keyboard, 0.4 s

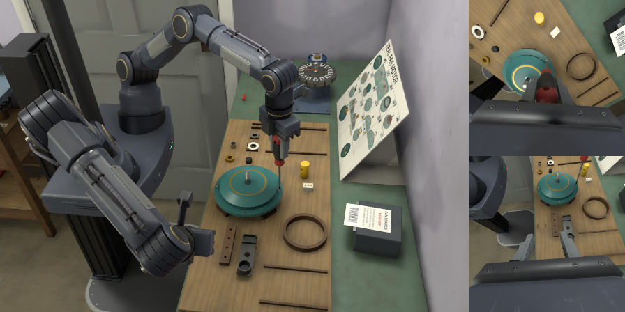R -129 746 594, 12 71 70, 99 0 -16, 50. L 70 756 874, 0 100 0, 54 0 -84, 33. Base. Camera 958, -4 66 75, 100 6 0

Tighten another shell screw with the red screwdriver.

L> a1 w2 e50 x33
